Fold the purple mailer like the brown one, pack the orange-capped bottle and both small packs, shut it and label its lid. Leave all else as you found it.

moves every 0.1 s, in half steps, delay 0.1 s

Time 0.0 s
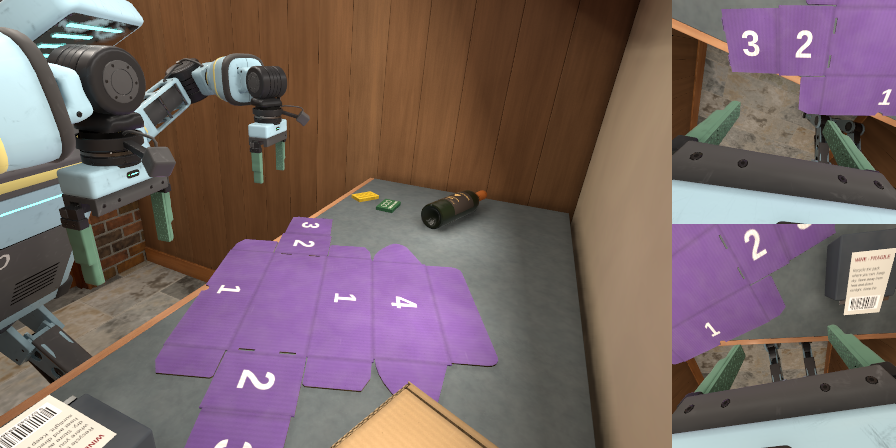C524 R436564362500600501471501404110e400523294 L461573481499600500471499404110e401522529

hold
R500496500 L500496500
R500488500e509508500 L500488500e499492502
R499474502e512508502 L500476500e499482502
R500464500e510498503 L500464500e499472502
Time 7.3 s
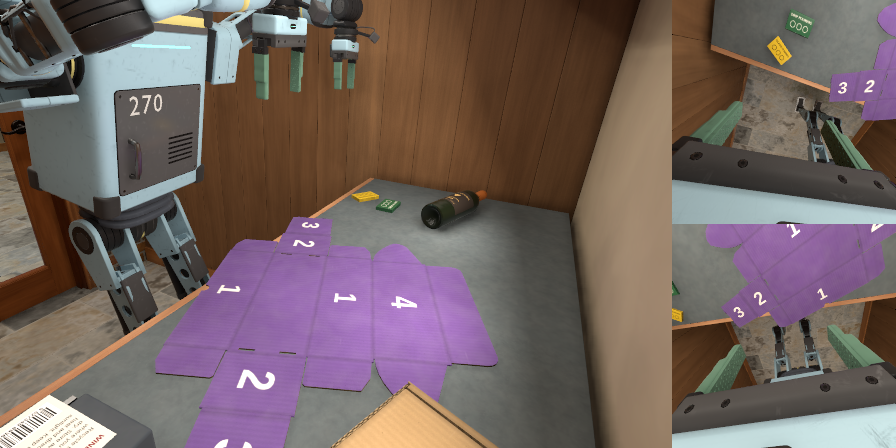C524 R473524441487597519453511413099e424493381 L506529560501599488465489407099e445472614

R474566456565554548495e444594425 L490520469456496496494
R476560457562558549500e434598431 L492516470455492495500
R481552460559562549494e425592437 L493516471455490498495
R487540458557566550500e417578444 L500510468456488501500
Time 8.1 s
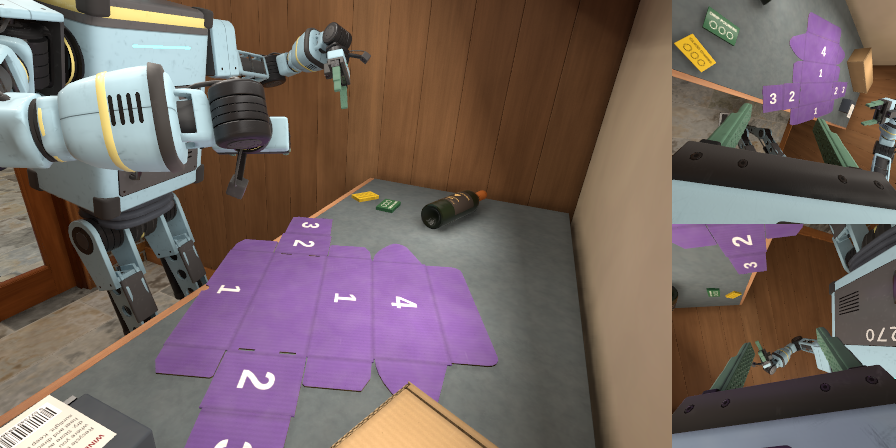C524 R468542421502533594400494504077e390525356 L505533545507572431478434428077e441521623

R511514456538568551495 L505504455466492520494e507536488
R515510458538566551500 L505502450470494525500e519526483
R517510461538564551494 L505504446475498527495
R518510464535564552500 L504508445482502529500
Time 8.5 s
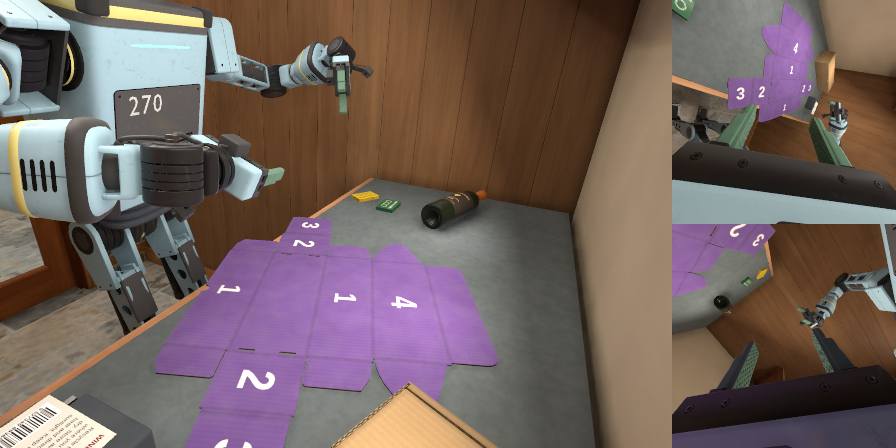C524 R471545412540513591423452541066e372527352 L506534534499556417495417444066e445528620

R518510469536562550494 L502510444487506532494
R516508472537560548500 L501514441495508534500
R514510476537558548495 L501518441502508533495
R511510476538556547500 L499522440509510533500
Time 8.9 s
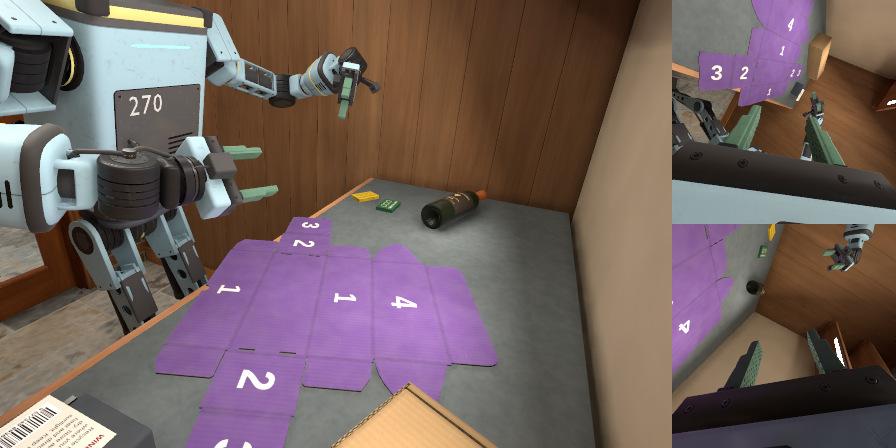C524 R474547405572512568469418548055e360524350 L506537522482550415513416448056e455535609

R507514476539556545494 L497526441516510532494
R503518474538556542500 L498530442524510532500
R499520474539556540495 L497534443530510528495
R496526470537556539500 L496540445535508524500
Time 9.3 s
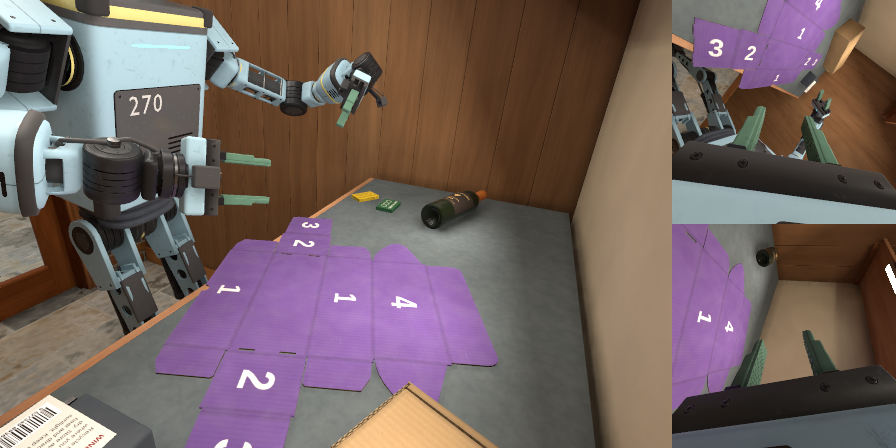C524 R474551400589522540513404524044e355520350 L505543509463557426527430433045e468538594

R492532466536556538494e497500501 L496544450538506522494
R488538461534556537500e499508502 L497546452541504516500
R486542455531556538495 L499548453544502511495
R484546447528558536500 L499550456544500504500
